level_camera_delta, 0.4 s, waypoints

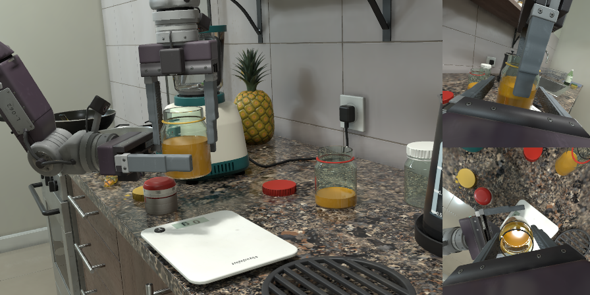R -67 158 791, 0 100 0, 98 0 -21, 75. L -50 186 786, 96 0 -28, -28 0 -96, 108. Camera 327, -1 22 97, 100 6 0

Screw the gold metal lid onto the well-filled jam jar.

R500499500500500500490 L501500500500500500457
